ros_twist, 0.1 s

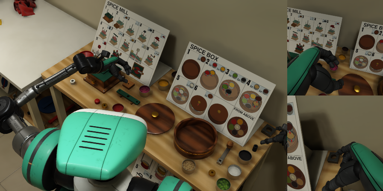R 623 -419 89, 26 67 -70, 93 -37 -1, 64, tips 15 -7 125, 15 100 125, 6 44 75, -10 40 66, -21 39 60. L 547 202 227, 17 -65 -74, -97 -24 -1, 39, tips 15 -20 125, 24 -73 126, 6 -73 125, -10 -40 66, -22 -39 59. Base. Camera -381 -335 1231, 62 31 -72, 44 -90 0

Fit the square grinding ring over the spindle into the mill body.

right_twist: {linear: {x: 0.122, y: -0.023, z: -0.101}, angular: {x: 0.00, y: 0.00, z: 0.00}}
right_gripper: {position: 0.064}
right_thumb: {thumb_x: 0.000, thumb_y: 0.000, thumb_z: 0.000}
right_index: {index_x: 0.000, index_y: 0.000, index_z: 0.000}
right_middle: {middle_x: 0.000, middle_y: 0.000, middle_z: 0.000}
right_ring: {ring_x: 0.000, ring_y: 0.000, ring_z: 0.000}
right_little: {little_x: 0.000, little_y: 0.000, little_z: 0.000}
left_twist: {linear: {x: 0.000, y: 0.000, z: 0.000}, angular: {x: 0.00, y: 0.00, z: 0.00}}
left_gripper: {position: 0.039}
left_thumb: {thumb_x: 0.000, thumb_y: 0.000, thumb_z: 0.000}
left_index: {index_x: 0.000, index_y: 0.000, index_z: 0.000}
left_middle: {middle_x: 0.000, middle_y: 0.000, middle_z: 0.000}
left_ring: {ring_x: 0.000, ring_y: 0.000, ring_z: 0.000}
left_little: {little_x: 0.000, little_y: 0.000, little_z: 0.000}
cmd_vel: {linear: {x: 0.000, y: 0.000}, angular: {z: 0.00}}
